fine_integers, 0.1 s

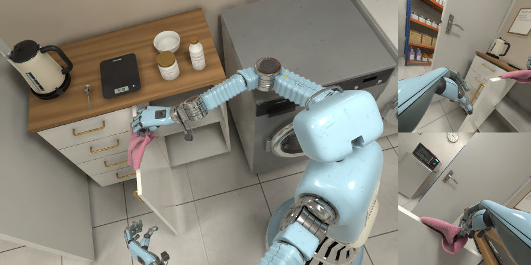R 741 138 936, 28 13 -95, 81 50 31, 0, tips 17 79 125, 25 95 127, 6 94 127, -11 90 122, -27 93 106. L 574 416 804, 19 -84 -51, -97 -25 6, 45, tips 16 -59 127, 25 -120 127, 6 -120 127, -11 -121 122, -28 -123 106. Camera 150 448 1954, 35 -35 -87, -84 -52 -13
74146,13807,93588,14374,25571,3757,0,1665,7939,12471,2483,9482,12737,605,9448,12699,-1103,8996,12240,-2748,9324,10636,57393,41622,80373,18317,-13619,9788,4463,1635,-5890,12736,2476,-12018,12739,637,-11986,12713,-1101,-12067,12245,-2760,-12337,10597

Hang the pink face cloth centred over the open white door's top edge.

71741,11711,90252,14713,26119,2349,0,1745,9360,12019,2293,8482,12432,580,8908,12544,-1104,9024,12245,-2762,9371,10630,57416,41628,80350,18340,-13623,9778,4479,1632,-5767,12718,2474,-11955,12740,634,-12008,12717,-1133,-12006,12247,-2754,-12358,10593
